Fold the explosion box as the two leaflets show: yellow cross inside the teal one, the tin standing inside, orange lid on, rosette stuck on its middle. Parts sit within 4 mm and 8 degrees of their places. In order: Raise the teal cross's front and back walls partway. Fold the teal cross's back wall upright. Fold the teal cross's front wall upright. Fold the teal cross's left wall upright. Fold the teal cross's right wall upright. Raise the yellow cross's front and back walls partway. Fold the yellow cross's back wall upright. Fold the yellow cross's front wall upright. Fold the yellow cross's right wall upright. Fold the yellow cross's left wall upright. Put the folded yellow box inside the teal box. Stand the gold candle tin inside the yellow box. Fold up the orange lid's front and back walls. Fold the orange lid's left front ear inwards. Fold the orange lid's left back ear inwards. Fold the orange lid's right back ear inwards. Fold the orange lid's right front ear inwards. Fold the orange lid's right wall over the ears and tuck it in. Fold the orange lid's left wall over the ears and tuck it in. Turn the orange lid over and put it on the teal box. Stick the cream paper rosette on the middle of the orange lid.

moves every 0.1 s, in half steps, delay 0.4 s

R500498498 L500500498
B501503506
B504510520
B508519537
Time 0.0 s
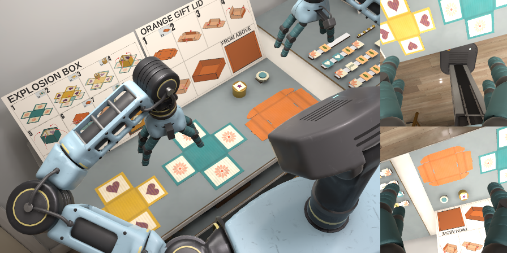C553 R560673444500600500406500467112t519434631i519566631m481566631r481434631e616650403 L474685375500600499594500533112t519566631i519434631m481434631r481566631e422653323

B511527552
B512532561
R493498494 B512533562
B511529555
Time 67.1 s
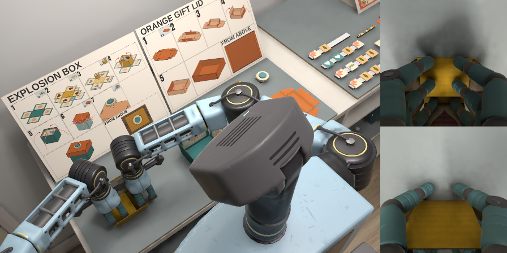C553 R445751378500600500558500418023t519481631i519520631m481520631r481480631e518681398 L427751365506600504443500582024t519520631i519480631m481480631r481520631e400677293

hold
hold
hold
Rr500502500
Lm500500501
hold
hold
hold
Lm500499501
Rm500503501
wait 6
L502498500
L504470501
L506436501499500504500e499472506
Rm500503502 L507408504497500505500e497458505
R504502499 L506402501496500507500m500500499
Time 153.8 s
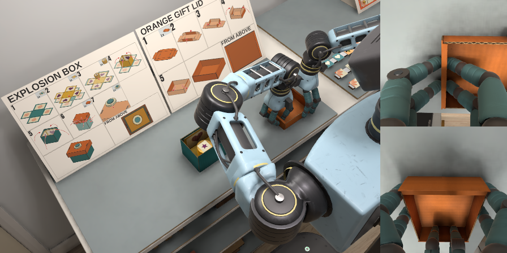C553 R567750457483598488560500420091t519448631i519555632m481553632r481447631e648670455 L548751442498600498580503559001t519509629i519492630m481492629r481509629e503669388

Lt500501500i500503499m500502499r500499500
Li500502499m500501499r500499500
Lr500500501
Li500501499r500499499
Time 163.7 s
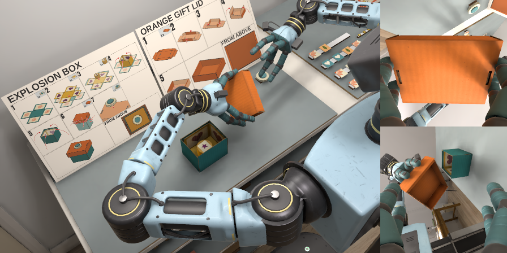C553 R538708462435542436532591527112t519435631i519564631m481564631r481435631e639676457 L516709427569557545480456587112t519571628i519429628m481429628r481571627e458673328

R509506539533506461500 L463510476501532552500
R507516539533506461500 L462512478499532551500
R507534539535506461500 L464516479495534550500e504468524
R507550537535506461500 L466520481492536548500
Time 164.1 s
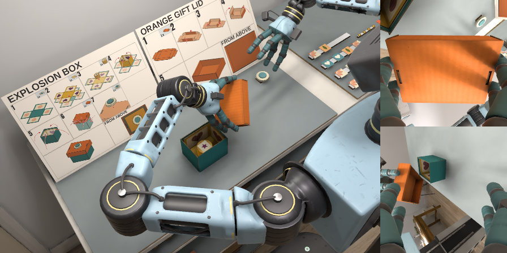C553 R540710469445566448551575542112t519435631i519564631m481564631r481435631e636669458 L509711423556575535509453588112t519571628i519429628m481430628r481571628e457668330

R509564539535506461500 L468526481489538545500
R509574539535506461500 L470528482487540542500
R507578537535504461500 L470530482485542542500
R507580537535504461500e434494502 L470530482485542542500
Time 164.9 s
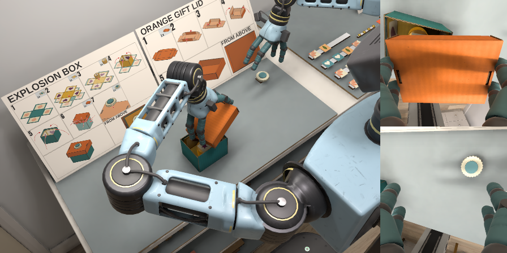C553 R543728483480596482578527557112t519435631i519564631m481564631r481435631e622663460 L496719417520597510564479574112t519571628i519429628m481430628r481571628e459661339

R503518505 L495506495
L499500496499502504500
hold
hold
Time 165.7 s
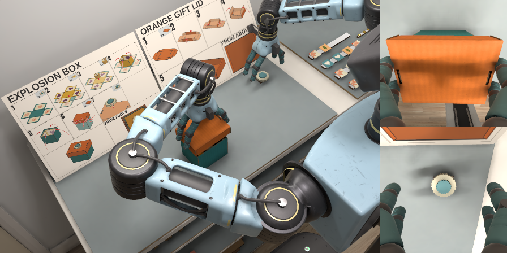C553 R544739489500600500582500558112t519435631i519564631m481564631r481435631e612664459 L491724414501600500581500559112t519571628i519429629m481430628r481572628e461659344

hold
hold
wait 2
R502498499t500511500i500488500m500488500r500512500 L494502499495500486500
L490504499492500475500
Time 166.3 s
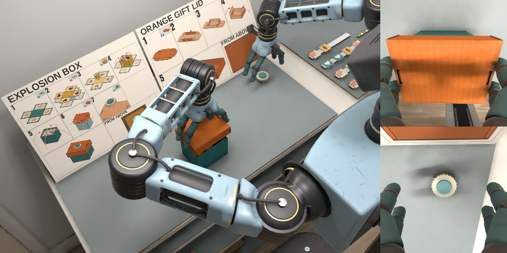C553 R544740489500600500582500558112t519435631i519564631m481564631r481435631e612664459 L491724414501600500581500559112t519571628i519429629m481430628r481572628e461659344

Rt500511500i500489500m500489500r500511500 L488512499492498475500
Rt500507500i500494500m500494500r500507500 L492516498
Rt500504500i500494501m500494501r500506501 L499520498
Ri500497500m500497500r500503500 L502518499500500498500
Rt500503499i500497499m500497499r500503499 L508514502
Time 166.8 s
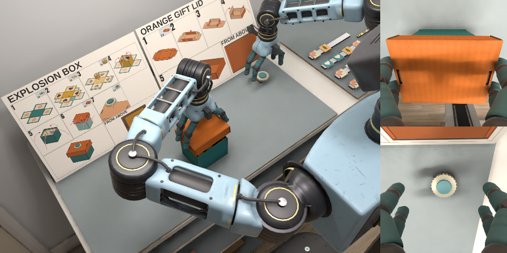C553 R544740489500600500582500558094t519445632i519555632m481555632r481445632e612664459 L490724414509600497580495559112t519571628i519429629m481430628r481572628e461661344

Ri500498499m500498499r500502499 L513508507500500502500
Rt500503500i500495500m500495500r500505500 L515508508494502509500
Rt500511500i500484500m500484500r500516500 L513508505490502514500
Rt499500500i500500499m500500499r500501500 L513506499491502512500
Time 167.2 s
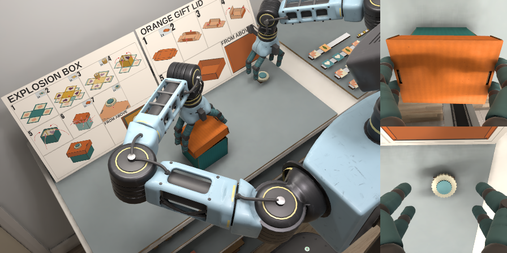C553 R544740489500600500582500558083t519450632i519549632m481549632r481450632e612664459 L490727414513599495580492560112t519571628i519429629m481430628r481572628e460663344

Rt500498500i500503500m500503500r500497500 L511504490496502509500
L509504488504500507500
Ri500504500m500504500 L507506489510500509500
L504508491515500512500
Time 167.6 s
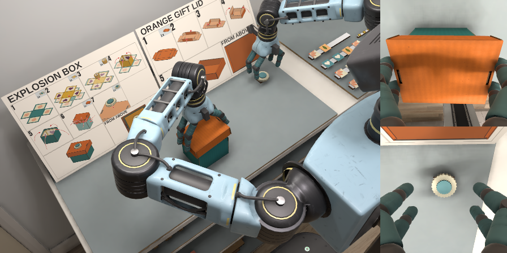C553 R544740489500600500582500558068t519457631i519541632m481541632r481459631e612664459 L491729415509599492580498559112t519571628i519429629m481430628r481572628e462662348

L504510493515500512500
L503514495
L500516498507500504500
L500520500
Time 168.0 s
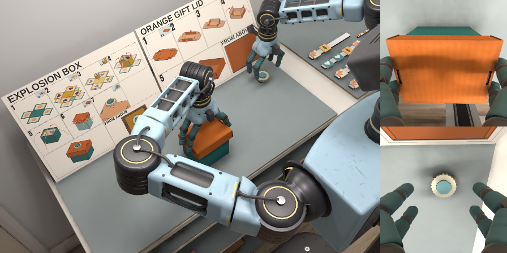C553 R544740489500600500582500558077t519453631i519547631m481547631r481453631e612664459 L493730414504600494581501559112t519571628i519429629m481430628r481572628e462662347

L500520500
L500522498500500500500
L500520498
hold
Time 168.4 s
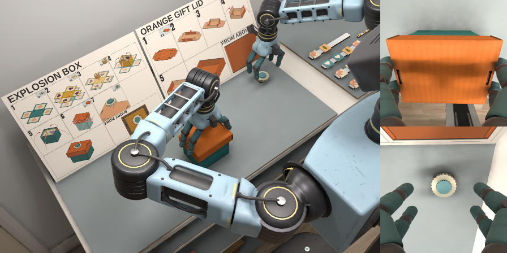C553 R544740489500600500582500558078t519453631i519547631m481547631r481453631e612664459 L493732414499600500581501559112t519571628i519429629m481430628r481572628e461663346

L500506500
hold
hold
hold
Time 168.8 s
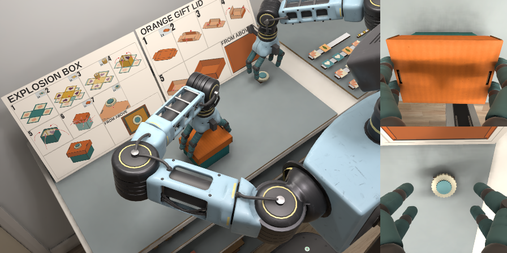C553 R544740489500600500582500558078t519453631i519547631m481547631r481453631e612664459 L493736414499600500581501559112t519571628i519429629m481430628r481572628e461664346

hold
Lt500494503i500509503m500508503r500495502
R500498500
hold
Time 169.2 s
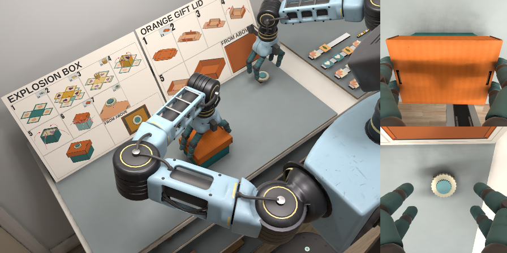C553 R544740489500600500582500558078t519453631i519547631m481547631r481453631e612664459 L493736414498600500581502559112t519571628i519429628m481429628r481572628e461664346

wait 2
R500530500t500506500i500494500m500495500r500505500 Lt500495502i500507503m500506503r500497502
R501558504500502500500t500512500i500488500m500488500r500511500 Lt500498501i500502501m500502501r500499501
R501566504 Lt500501499i500499499m500499499r500501499
R500552502t500512500i500488500m500488500r500511500 L499496498t500503498i500497498m500497498r500503498
R500528498t500512500i500488500m500488500r500512500 L499460496t500505497i500495497m500495497r500505496
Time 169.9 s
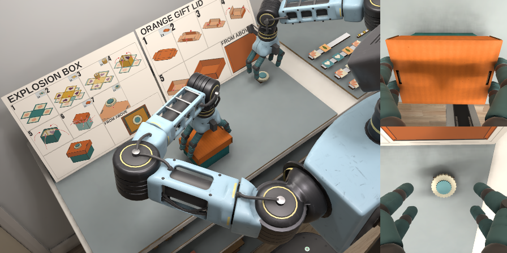C553 R544741490500600500582500558077t519454631i519546631m481547631r481453631e611665459 L493736414498600500581501559112t519571628i519429628m481429628r481572627e461664346

Rt500512500i500488500m500488500r500512500 L494420492t500514491i500487492m500486492r500513492
Rt500512500i500488500m500488500r500512500 L467410477t500512493m500489493r500510494e492462465
Rt500512500i500487500m500487500r500513500 L436426461t500508495i500492495
Rt500503500i500489500m500489500r500512500 L407452445r500503498
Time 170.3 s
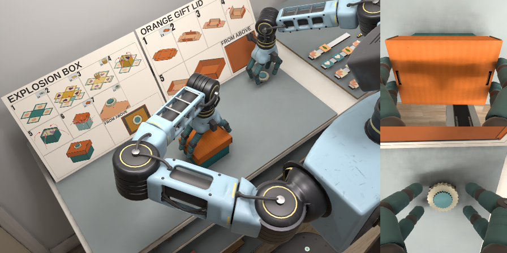C553 R544750490500600499582500557048t519469631i519533631m481533631r481466632e609670458 L492735414499600500581501559112t519574626i519426626m481426626r481574626e461664346

Rt500502498i500497498m500496498r500504498 L392470437498502500500i500499499
Rt500503498i500495497m500493497r500505497 L387480434498502500500
Rt500505498 L385484434498502500500
Rt500504499 L385484432
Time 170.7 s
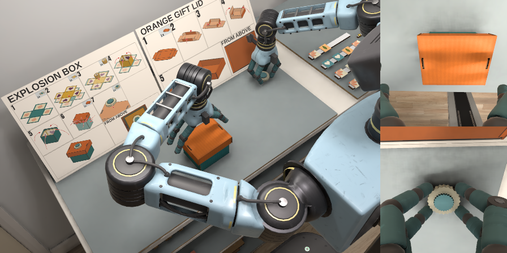C553 R544750490500600500582500557027t519479632i519522632m481523632r481477632e609670458 L484722409499600501581500559112t519585620i519416620m481416620r481584620e459659337

Rm500494498r500506498 L385484432
L385484432
L391486435498502500500
Ri500494499m500493498 L421490453
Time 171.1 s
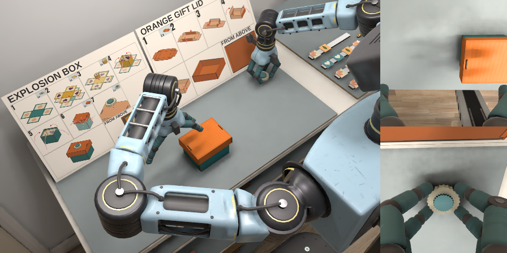C553 R544750490500600500582500557027t519479631i519522631m481523631r481477631e609670458 L465719399500600501581499558112t519585620i519415620m481416620r481585620e457660322

Rt499504499 L457494473
L486496490500500502500
Rt500505499i500494498r500507498
Rm500492498
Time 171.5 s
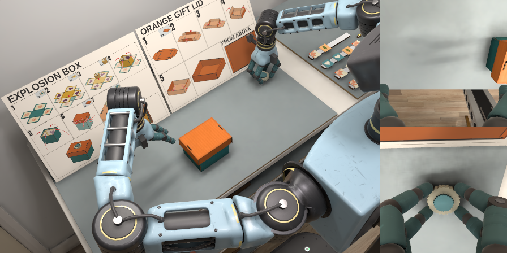C553 R544750490500600500582500557027t519479631i519522631m481523631r481477631e609670458 L447717388501600500582499558112t519585620i519415619m481416620r481585620e458662312

hold
Ri500493498
Rr500508498
Rt499505498m500491497 L504498501
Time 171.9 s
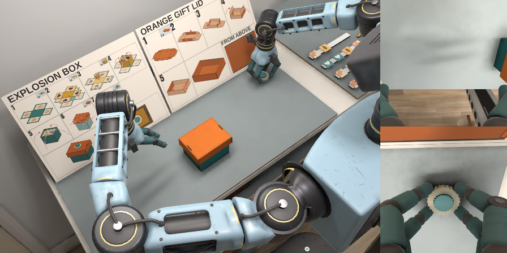C553 R544750490500600500582500557027t519479631i519522631m481523631r481477631e609670458 L445717387501600500582499558112t519585620i519415619m481416620r481585620e458662311

hold
hold
hold
hold
R502454499
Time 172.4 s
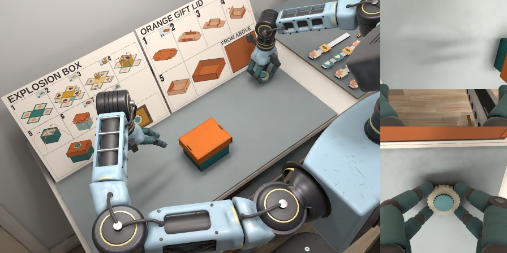C553 R544750490500600500582500557026t519479631i519522631m481523631r481477631e609670458 L445717388501600500582500558112t519585620i519415619m481416620r481585620e458662312

R500410498
R496376491
R489370477 L502498499
R470392449
R449422423499498498500
